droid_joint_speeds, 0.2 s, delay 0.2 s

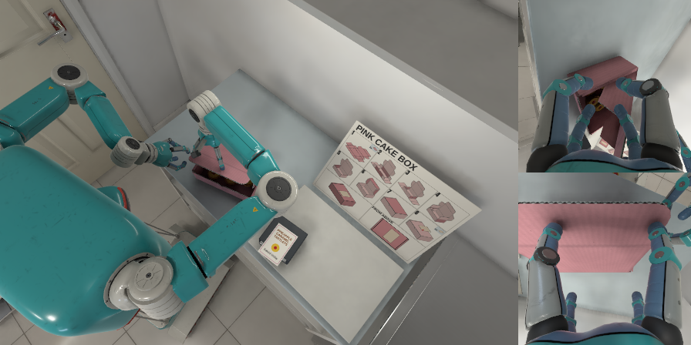R joints 79 37 -64 99 86 -97 24, 441 -101 1050, 0 0 -100, 63 78 0, 126, tips 0 -72 123, 74 0 123, 0 72 124, -73 0 123. L joints 74 29 -85 126 -147 87 162, 383 16 981, 58 -22 -79, 60 76 23, 44, tips 0 29 123, 29 0 123, 0 -29 123, -29 0 123. Torso joints 523. Base. Camera 115 -464 1886, 36 22 -91, 53 -85 0

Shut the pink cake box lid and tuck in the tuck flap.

[-0.24, 0.00, -0.14, 0.23, -0.26, 0.17, 0.17, 0.00, 0.000, 0.000, 0.000, 0.000, 0.000, 0.000, 0.000, 0.000, 0.000, 0.000, 0.000, 0.000, -0.20, 0.30, 0.24, -0.59, 0.96, -1.14, -0.84, 0.64, 0.000, 0.000, 0.000, 0.000, 0.000, 0.000, 0.000, 0.000, 0.000, 0.000, 0.000, 0.000, -0.001, 0.000, 0.000, 0.00]
